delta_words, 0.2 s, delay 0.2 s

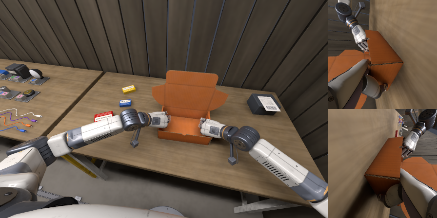R 222 570 379, 15 72 68, -98 0 22, 5, tips 12 32 124, 21 51 125, 4 52 125, -12 53 121, -27 76 109. L -11 558 417, 10 73 68, -99 0 14, 7, tips 15 -35 123, 22 -57 126, 4 -57 125, -12 -61 121, -28 -54 109. Base. Camera 592, 0 74 67, 100 0 0

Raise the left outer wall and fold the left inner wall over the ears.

R right 1 down 8 tipaway 1 ccw 1 close 5t502517495i499493497m500496498r500499500l500500500 L left 2 away 4 tipaway 2 close 7t503474489i498520492m500511496r500503499l501502499
